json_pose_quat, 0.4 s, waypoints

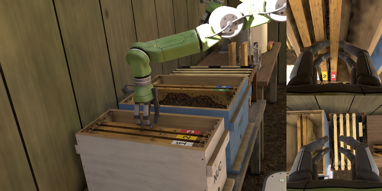R 548 -275 1045, 50 0 -87, -1 -100 0, 25, tips 18 -21 147, 18 21 147, -18 21 147, -18 -21 147. L 567 435 819, 0 0 -100, 0 -100 0, 23, tips 18 20 146, 18 -19 146, -18 -18 146, -18 19 146. Base. Camera 73 1298 1276, 47 -82 -33, -88 -46 -13
{"right": {"position": [0.548, -0.275, 1.045], "rotation": [0.001, 0.966, -0.002, 0.257], "gripper": 0.025, "thumb": [0.018, -0.021, 0.147], "index": [0.018, 0.021, 0.147], "middle": [-0.018, 0.021, 0.147], "ring": [-0.018, -0.021, 0.147]}, "left": {"position": [0.567, 0.435, 0.819], "rotation": [0.000, 1.000, 0.000, -0.001], "gripper": 0.023, "thumb": [0.018, 0.020, 0.146], "index": [0.018, -0.019, 0.146], "middle": [-0.018, -0.018, 0.146], "ring": [-0.018, 0.019, 0.146]}, "base": [0.000, 0.000, 0.000]}

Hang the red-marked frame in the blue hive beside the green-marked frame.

{"right": {"rotation": [0.001, 0.966, -0.003, 0.258]}, "left": {"position": [0.568, 0.435, 0.802], "rotation": [-0.002, 1.000, 0.000, 0.002], "gripper": 0.025, "thumb": [0.018, 0.021, 0.147], "index": [0.018, -0.020, 0.147], "middle": [-0.018, -0.020, 0.147], "ring": [-0.018, 0.021, 0.147]}}
